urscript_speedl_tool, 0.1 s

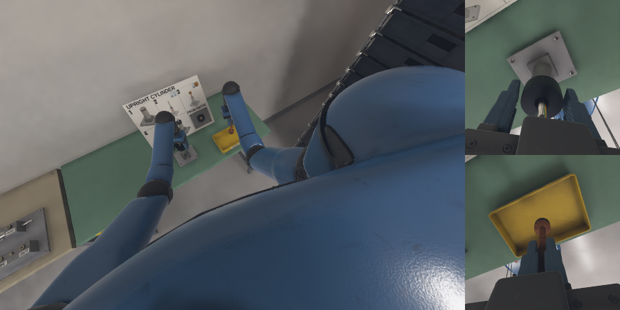R -7 729 558, 0 100 0, 94 0 33, 11. L -279 765 429, 0 100 0, 100 0 -8, 60. Base. Camera 1750, 0 90 44, 100 0 0

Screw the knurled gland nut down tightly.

speedl(in_tool([0.000, 0.000, 0.000, 0.00, 0.00, 0.00]), a=5) # right
rq_move(255) # right
speedl(in_tool([0.000, 0.000, 0.000, 0.01, -0.01, -2.11]), a=5) # left
rq_move(94) # left
set_base([0.000, 0.000, 0.00])
